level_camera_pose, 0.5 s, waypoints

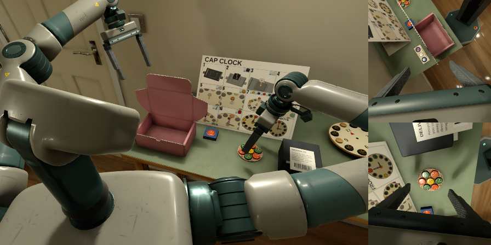R 236 571 556, -20 97 16, -63 0 -77, 115. L -208 384 783, 26 95 -18, -69 6 -72, 120. Base. Camera 644, -3 65 76, 100 4 0
R559643389480597516437500423115 L448596446526595482431506428120 B500500500

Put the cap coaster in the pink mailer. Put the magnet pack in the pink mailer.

R559649388480597516438500422113 L472623458540590483458502409116
